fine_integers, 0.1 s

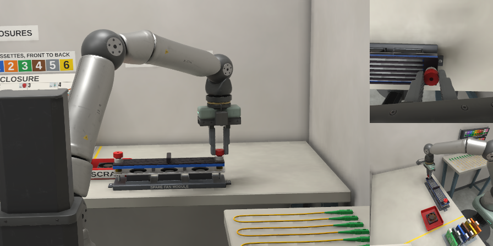R 464 -360 95, 0 0 -100, 11 -99 0, 24. Camera -1164 -250 501, 98 -1 -20, -2 -100 -2
46373,-36049,9491,31370,1697,43,2436

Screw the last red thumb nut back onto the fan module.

46380,-36044,9491,30838,-5955,43,1410
